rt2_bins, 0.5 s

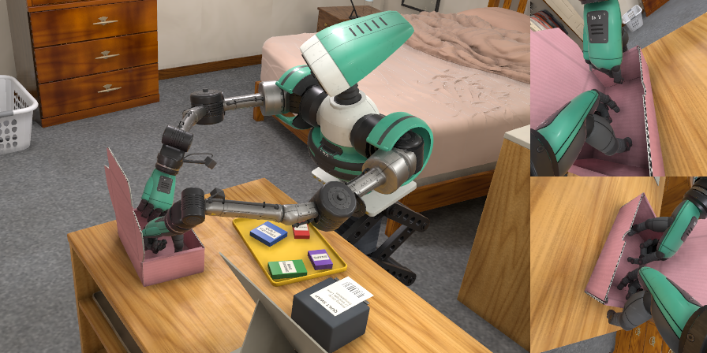R 667 -63 854, 21 -44 -87, 47 83 -31, 28, tips 15 19 124, 15 79 125, 6 44 71, -10 40 63, -21 39 58. L 696 72 837, -2 -1 -100, -29 96 -1, 36, tips 15 -11 124, 15 -82 126, 6 -43 74, -10 -40 66, -22 -40 59. Base. Camera 1216 1119 1717, -53 -69 -49, -82 57 7

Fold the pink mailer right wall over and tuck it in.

0 129 128 126 119 128 131 235 128 130 128 128 125 128 128 128 128 128 128 128 128 128 128 128 128 128 128 128 128 198 128 128 128 128 128 128 128 128 128 128 128 128 128 128 128 128 128 128
